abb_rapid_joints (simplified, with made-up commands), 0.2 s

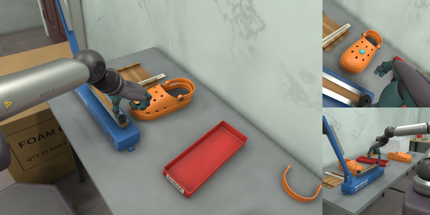R joints 98 55 93 111 -73 47 29, 474 -223 928, 0 0 -100, 98 -17 0, 75, tips 15 4 124, 24 92 126, 6 95 125, -10 40 66, -21 39 60. Torso joints 575. Camera 144 -644 1468, 54 47 -70, 73 -68 9
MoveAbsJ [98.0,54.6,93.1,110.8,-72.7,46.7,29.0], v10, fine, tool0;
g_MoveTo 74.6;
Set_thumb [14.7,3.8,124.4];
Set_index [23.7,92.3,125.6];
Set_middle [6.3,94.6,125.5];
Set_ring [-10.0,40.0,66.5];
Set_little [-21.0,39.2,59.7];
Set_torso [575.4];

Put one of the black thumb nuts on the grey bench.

MoveAbsJ [97.3,47.0,90.4,113.6,-77.1,45.9,48.5], v200, fine, tool0;
g_MoveTo 52.4;
Set_thumb [14.7,17.3,124.4];
Set_index [23.8,81.4,125.6];
Set_middle [6.3,82.3,125.5];
Set_ring [-9.8,39.9,67.0];
Set_little [-20.7,39.4,59.7];
